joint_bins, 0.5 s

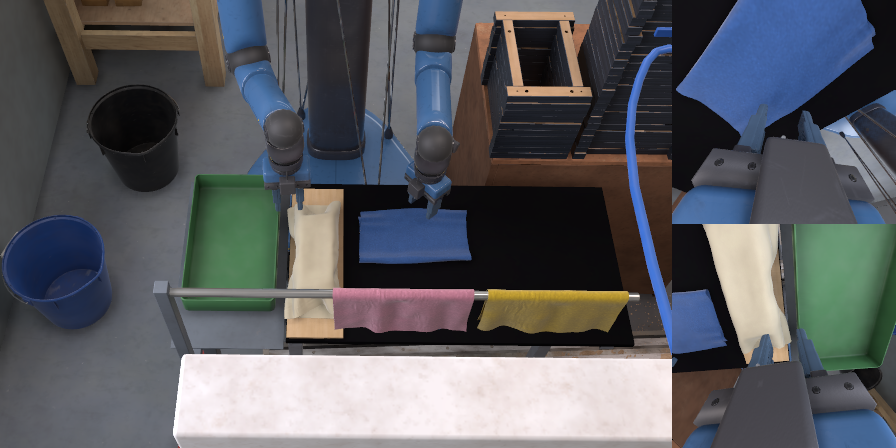R joints -19 0 116 -2 -110 13, 426 -106 127, 11 1 -99, 8 -100 0, 36. L joints -4 -9 112 0 -102 -45, 375 195 47, 0 0 -100, -76 -65 0, 46. Torso joints 580. Base. Camera 1361 -18 1542, -53 1 -85, 0 100 1

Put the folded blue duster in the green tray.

128 128 128 128 128 128 98 123 144 112 127 128 206 114 128 128 128 128
